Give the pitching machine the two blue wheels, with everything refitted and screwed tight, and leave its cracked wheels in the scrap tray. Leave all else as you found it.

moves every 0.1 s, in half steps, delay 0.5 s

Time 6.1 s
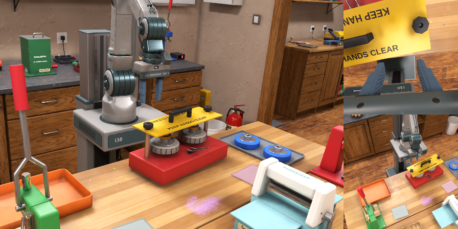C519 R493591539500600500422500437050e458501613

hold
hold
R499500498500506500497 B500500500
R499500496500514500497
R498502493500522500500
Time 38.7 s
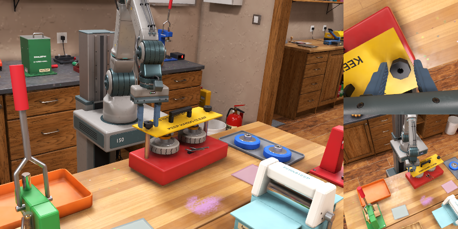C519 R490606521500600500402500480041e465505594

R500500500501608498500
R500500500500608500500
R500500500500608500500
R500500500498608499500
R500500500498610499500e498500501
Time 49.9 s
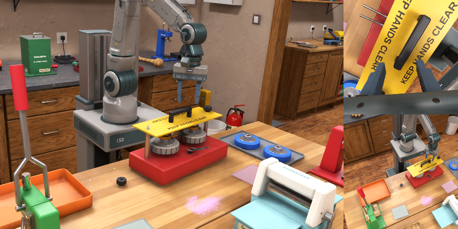C519 R526595557500600500404500526049e465502610

R531520529501522498500
R515514514
R503504503500504500500
R500500500
hold
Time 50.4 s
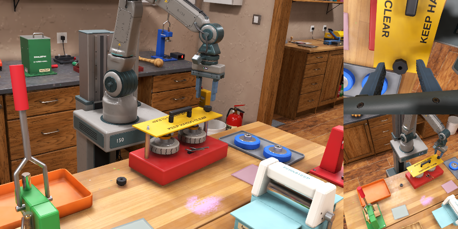C519 R541596573500600500416500555049e470502610

R500500500500498500500
R498504499500492500500
R496512501500486500500
R496520501502480501500
R496522499500474500500
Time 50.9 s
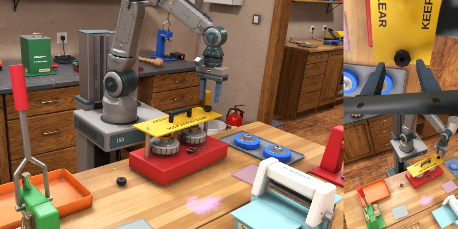C519 R543598575500600500420500560049e471503609

R496522499500474500500
R498522499500478500500
R500522500500488500500
R500522500500496500500
R500514500
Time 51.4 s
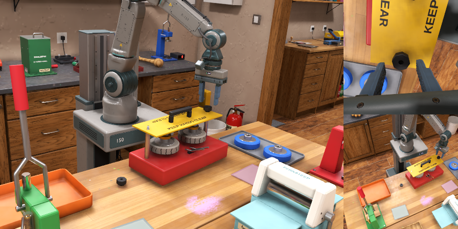C519 R543602575500600500412500547049e472503608

hold
R500500500
R500500500500500500460
R500500500500500500460
R500500500500500500460
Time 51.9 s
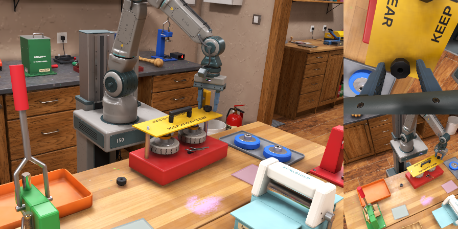C519 R542607575500600500407500537049e474503607

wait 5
R500500500500456500500
R500500500500410500500
R498500499500392500500
R498500499498392499500
R498500499498392499500
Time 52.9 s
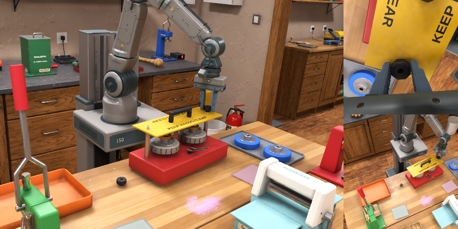C519 R543607575500600500407500537031e474504607

R498500499498392499500
R498500499498392499500
R498500499498392499500
R498500499498392501500
R498500499498392501500
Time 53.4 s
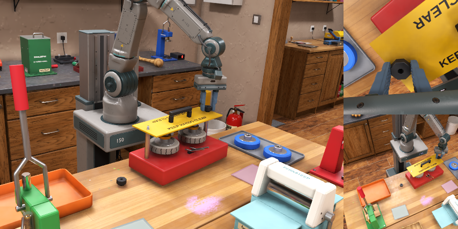C519 R543607575500600500410500456031e474504606

R498500499498392501500
R496500499498392501500
R496500499498392501500
R497500497498392499500
R499500498496392499500
